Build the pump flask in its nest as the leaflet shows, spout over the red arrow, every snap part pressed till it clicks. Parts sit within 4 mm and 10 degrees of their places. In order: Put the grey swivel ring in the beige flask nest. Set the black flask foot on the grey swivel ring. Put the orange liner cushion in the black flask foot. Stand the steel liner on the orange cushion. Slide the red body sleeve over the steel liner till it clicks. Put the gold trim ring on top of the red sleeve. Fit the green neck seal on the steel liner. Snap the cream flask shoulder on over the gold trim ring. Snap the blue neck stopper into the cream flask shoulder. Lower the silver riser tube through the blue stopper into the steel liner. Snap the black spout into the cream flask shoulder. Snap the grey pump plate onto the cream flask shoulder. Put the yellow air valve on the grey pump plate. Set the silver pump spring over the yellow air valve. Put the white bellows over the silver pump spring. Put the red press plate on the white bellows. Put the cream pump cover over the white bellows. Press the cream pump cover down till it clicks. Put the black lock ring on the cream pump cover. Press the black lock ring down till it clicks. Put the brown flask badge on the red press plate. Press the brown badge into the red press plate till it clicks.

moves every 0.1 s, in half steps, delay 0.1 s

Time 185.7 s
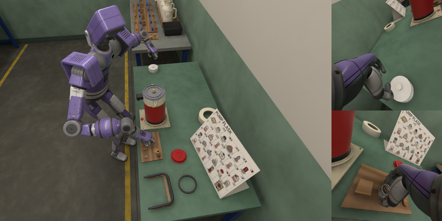C548 R468771420500600501599500488047t515516625i524578625m506578625r490540566e370717410 L470749634500600500420500560020t516477606i517429608m506456574r490460566e394714610

Rt500505500i500495500m500495500
Rt500504500i500495500m500495500
Rt500504500i500495500m500495500
Rt500505500i500495500m500495500
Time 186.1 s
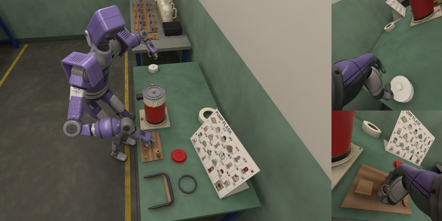C548 R468771420500600501599500488033t515523625i524571626m506571625r490540566e370717410 L470749634500600500420500560020t516477606i517429608m506456574r490460566e394714610

Rt500500499i500499500m500495500
Rt500502500i500498500m500499500
Rt500507498i500496499m500499499r500500499
Rt501512498i500495499m500498499r500500497
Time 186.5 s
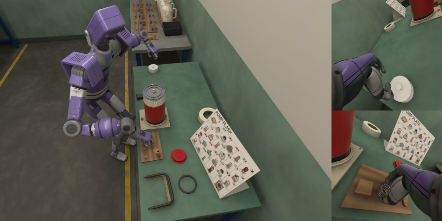C548 R468771420500600501599500488030t515523625i524569626m506568625r490540566e370717410 L470749634500600500420500560020t516477606i517429608m506456574r490460566e394714610

Rm500497499
Ri499495499m500496499r500500497
Rt501509498r500500497
Rr500500497
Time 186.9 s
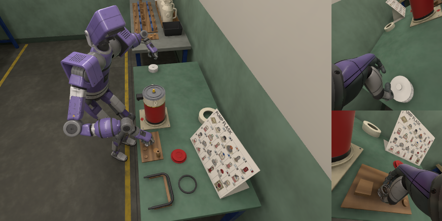C548 R468771420500600501599500488028t515526624i524569626m506568625r490540563e370717410 L470749634500600500420500560020t516477606i517429608m506456574r490460566e394714610

R500498500
R500480500r500501497
R501458502500498500500
R507434503500488500500
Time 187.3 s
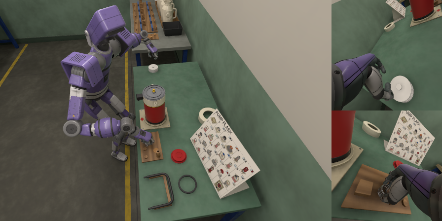C548 R468768420500600501599500488028t515526624i524569626m506568625r490541559e370715409 L470749634500600500420500560020t516477606i517429608m506456574r490460566e394714610

R513416506500478500500i499494498r500501498
R517406513500472500500
R519400519500470500500
R519398523500470500500r500501499
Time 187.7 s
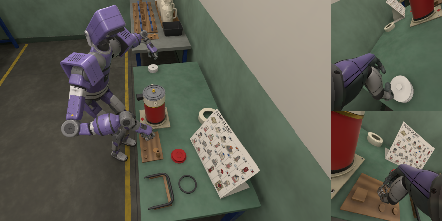C548 R471750423500600500600500505028t515525624i524568625m506568625r490542557e376707402 L470749634500600500420500560020t516477606i517429608m506456574r490460566e394714610

R521400529500472500500
R521400537500474500500
R520404542501474502500
R518410548501476502500
